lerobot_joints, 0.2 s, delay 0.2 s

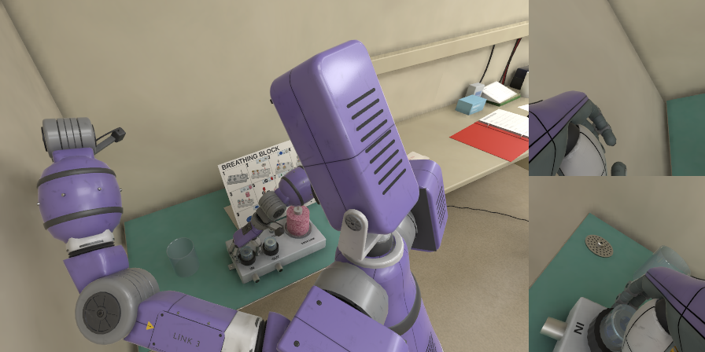R joints 79 53 -97 113 53 -40 24, 411 -106 76, 0 -2 -100, 67 75 -1, 52, tips 15 16 124, 24 82 125, 6 83 125, -10 42 56. L joints 105 24 -46 66 51 -101 27, 599 175 485, 0 0 -100, -100 1 0, 12, tips 17 -28 106, 17 -66 108, 6 -43 74, -10 -41 66. Torso joints 529. Base. Camera -41 357 910, 48 -63 -61, -82 -56 -7
{"right_j1.pos": 78.8, "right_j2.pos": 53.3, "right_j3.pos": -96.7, "right_j4.pos": 113.5, "right_j5.pos": 53.1, "right_j6.pos": -39.8, "right_j7.pos": 24.4, "right_grip.pos": 54, "right_thumb_x.pos": 15.3, "right_thumb_y.pos": 15.9, "right_thumb_z.pos": 124.3, "right_index_x.pos": 23.7, "right_index_y.pos": 82.4, "right_index_z.pos": 125.2, "right_middle_x.pos": 6.1, "right_middle_y.pos": 82.5, "right_middle_z.pos": 125.3, "right_ring_x.pos": -10.0, "right_ring_y.pos": 42.2, "right_ring_z.pos": 56.2, "left_j1.pos": 105.0, "left_j2.pos": 24.0, "left_j3.pos": -46.2, "left_j4.pos": 66.2, "left_j5.pos": 51.3, "left_j6.pos": -101.1, "left_j7.pos": 26.6, "left_grip.pos": 13, "left_thumb_x.pos": 17.4, "left_thumb_y.pos": -27.5, "left_thumb_z.pos": 106.1, "left_index_x.pos": 17.2, "left_index_y.pos": -66.5, "left_index_z.pos": 108.2, "left_middle_x.pos": 6.4, "left_middle_y.pos": -43.2, "left_middle_z.pos": 74.1, "left_ring_x.pos": -10.0, "left_ring_y.pos": -40.5, "left_ring_z.pos": 65.6, "t1.pos": 528.8, "forward.pos": 0.0, "left.pos": 0.0, "turn_left.pos": 0.0}

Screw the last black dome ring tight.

{"right_j1.pos": 65.9, "right_j2.pos": 44.1, "right_j3.pos": -85.7, "right_j4.pos": 120.3, "right_j5.pos": 23.3, "right_j6.pos": -78.9, "right_j7.pos": 80.9, "right_grip.pos": 38, "right_thumb_x.pos": 16.7, "right_thumb_y.pos": 28.2, "right_thumb_z.pos": 122.5, "right_index_x.pos": 22.9, "right_index_y.pos": 75.5, "right_index_z.pos": 124.4, "right_middle_x.pos": 6.1, "right_middle_y.pos": 74.8, "right_middle_z.pos": 124.1, "right_ring_x.pos": -10.0, "right_ring_y.pos": 42.3, "right_ring_z.pos": 55.9, "left_j1.pos": 104.5, "left_j2.pos": 23.9, "left_j3.pos": -46.3, "left_j4.pos": 65.9, "left_j5.pos": 51.2, "left_j6.pos": -100.8, "left_j7.pos": 26.4, "left_grip.pos": 13, "left_thumb_x.pos": 17.1, "left_thumb_y.pos": -27.0, "left_thumb_z.pos": 106.5, "left_index_x.pos": 17.7, "left_index_y.pos": -65.8, "left_index_z.pos": 108.1, "left_middle_x.pos": 6.4, "left_middle_y.pos": -43.3, "left_middle_z.pos": 74.3, "left_ring_x.pos": -10.0, "left_ring_y.pos": -40.4, "left_ring_z.pos": 65.1, "t1.pos": 530.2, "forward.pos": 0.0, "left.pos": -0.2, "turn_left.pos": 0.0}
